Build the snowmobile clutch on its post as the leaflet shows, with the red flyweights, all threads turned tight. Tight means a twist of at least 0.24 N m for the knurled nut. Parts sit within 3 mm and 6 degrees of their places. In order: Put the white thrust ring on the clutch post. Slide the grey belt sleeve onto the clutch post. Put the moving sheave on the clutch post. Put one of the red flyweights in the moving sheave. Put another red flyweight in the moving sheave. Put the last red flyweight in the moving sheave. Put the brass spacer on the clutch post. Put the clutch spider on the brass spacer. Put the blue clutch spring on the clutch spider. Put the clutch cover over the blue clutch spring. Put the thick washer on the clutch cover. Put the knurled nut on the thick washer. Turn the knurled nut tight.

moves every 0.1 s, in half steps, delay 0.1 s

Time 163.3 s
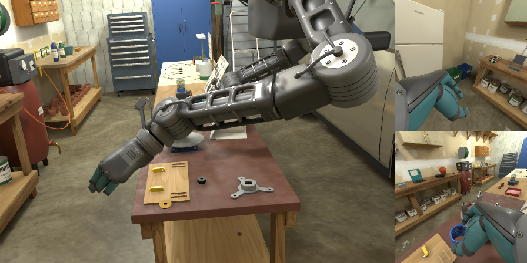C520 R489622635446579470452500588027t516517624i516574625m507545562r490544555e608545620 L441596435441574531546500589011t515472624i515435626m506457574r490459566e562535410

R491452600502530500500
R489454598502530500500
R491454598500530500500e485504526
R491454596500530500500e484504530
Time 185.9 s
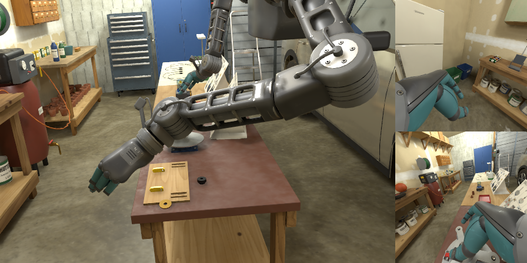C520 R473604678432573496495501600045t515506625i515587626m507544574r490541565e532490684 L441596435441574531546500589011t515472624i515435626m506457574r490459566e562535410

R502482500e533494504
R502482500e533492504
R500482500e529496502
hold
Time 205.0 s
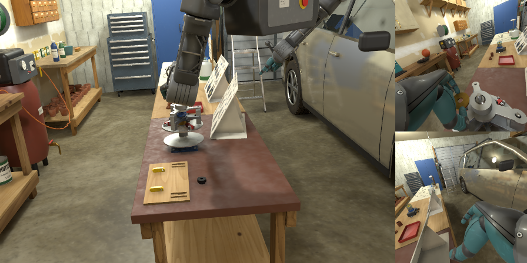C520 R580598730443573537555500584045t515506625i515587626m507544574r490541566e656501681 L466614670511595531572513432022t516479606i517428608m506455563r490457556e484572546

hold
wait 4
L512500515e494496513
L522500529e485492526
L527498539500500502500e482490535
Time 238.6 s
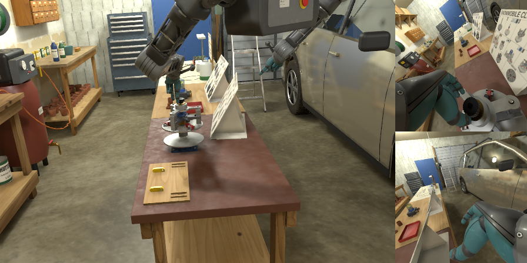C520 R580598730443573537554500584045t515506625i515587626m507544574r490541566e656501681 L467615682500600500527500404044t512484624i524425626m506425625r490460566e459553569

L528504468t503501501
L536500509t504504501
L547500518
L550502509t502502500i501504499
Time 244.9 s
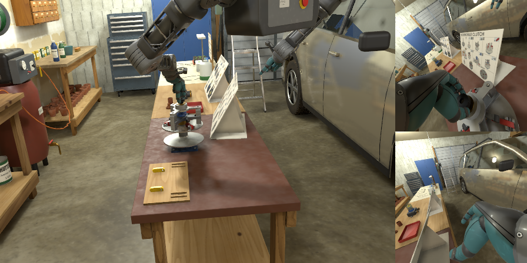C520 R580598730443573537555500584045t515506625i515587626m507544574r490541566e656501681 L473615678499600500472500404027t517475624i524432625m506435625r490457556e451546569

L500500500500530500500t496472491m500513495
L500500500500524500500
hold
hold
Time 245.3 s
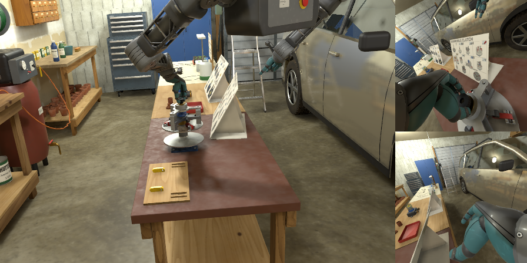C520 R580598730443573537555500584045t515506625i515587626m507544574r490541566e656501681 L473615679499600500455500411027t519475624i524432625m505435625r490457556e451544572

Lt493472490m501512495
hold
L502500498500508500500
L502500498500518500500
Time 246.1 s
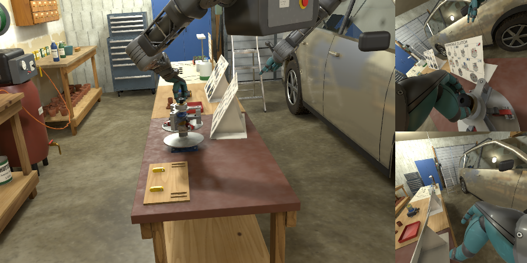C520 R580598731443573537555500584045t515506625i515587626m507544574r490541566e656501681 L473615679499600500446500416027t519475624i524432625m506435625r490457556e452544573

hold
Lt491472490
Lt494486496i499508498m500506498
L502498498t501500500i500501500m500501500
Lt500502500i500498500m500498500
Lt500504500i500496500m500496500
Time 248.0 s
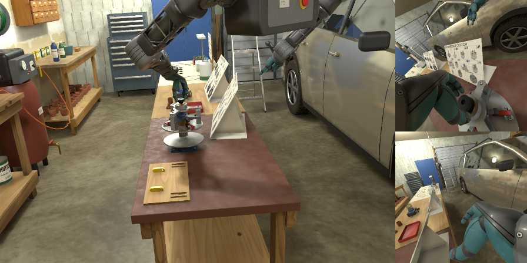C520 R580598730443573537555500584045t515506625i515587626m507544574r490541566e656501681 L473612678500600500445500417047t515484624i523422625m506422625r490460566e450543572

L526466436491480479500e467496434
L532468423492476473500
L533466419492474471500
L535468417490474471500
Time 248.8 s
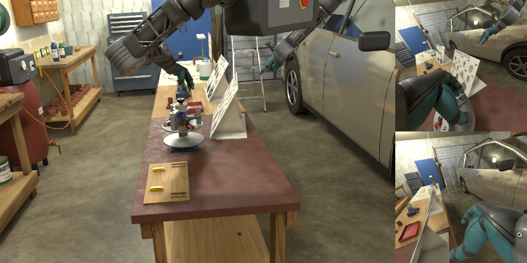C520 R580598730443573537554500584045t515506625i515587626m507544574r490541566e656501681 L486596650533594494474503403047t515484624i523422625m506422625r490460566e441542542

L531474427491478475500
L525478442493484479500
L516486466496490486500
L506494485
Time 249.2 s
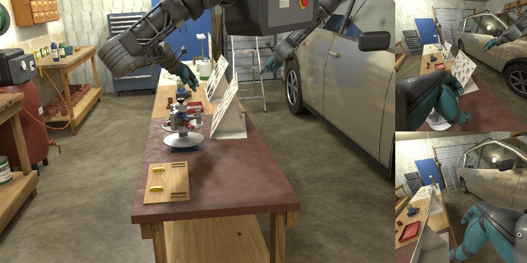C520 R580598730443573537554500584045t515506625i515587626m507544574r490541566e656501681 L493591635550586495490500400047t515484624i523422625m506422625r490460566e440540526

hold
hold
hold
hold
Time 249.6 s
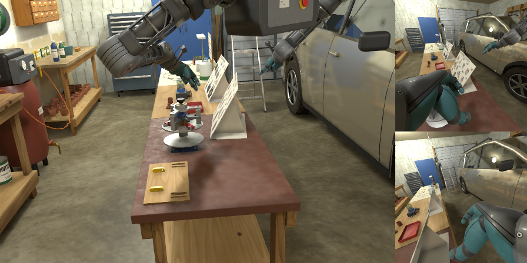C520 R580598730443573537555500584045t515506625i515587626m507544574r490541566e656501681 L494590633552585496492500400047t515484624i523422625m506422625r490460566e440539524

hold
hold
hold
hold
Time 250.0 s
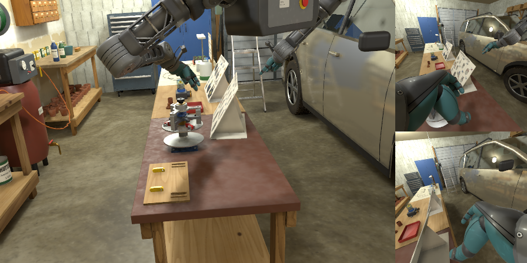C520 R580598730443573537555500584045t515506625i515587626m507544574r490541566e656501681 L494590633552585496492500400047t515484624i523422625m506422625r490460566e440539524

hold
hold
hold
hold
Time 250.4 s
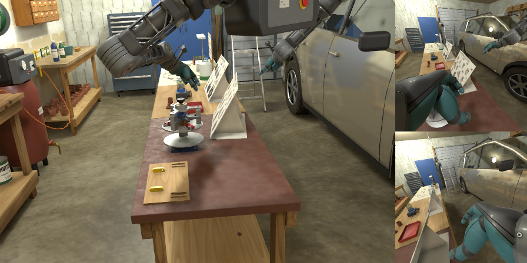C520 R580598730443573537555500584045t515506625i515587626m507544574r490541566e656501681 L494590633552585496492500400047t515484624i523422625m506422625r490460566e440539524

done
